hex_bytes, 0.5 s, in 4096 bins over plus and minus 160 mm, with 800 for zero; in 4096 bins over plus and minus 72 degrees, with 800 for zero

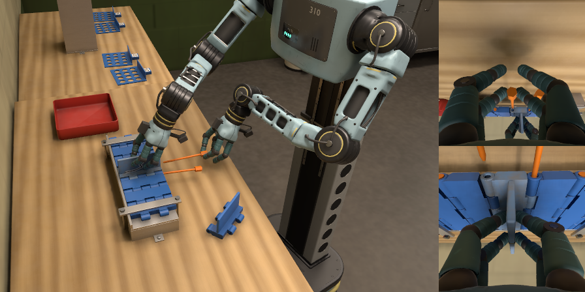R -187 746 913, -47 87 -17, 34 0 -94, 3, tips 19 -9 131, 19 10 132, -19 10 132, -19 -9 132. L 8 790 1015, -47 86 -17, 34 0 -94, 14, tips 19 15 131, 19 -15 131, -19 -13 129, -19 13 129. Base. Camera 836, 3 60 80, 100 -5 0

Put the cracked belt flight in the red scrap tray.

7567C56F3800800800FFF8008A778F8006FA734800701735800905734800800800800800800DF4800800800800800800800800800800800800800800800
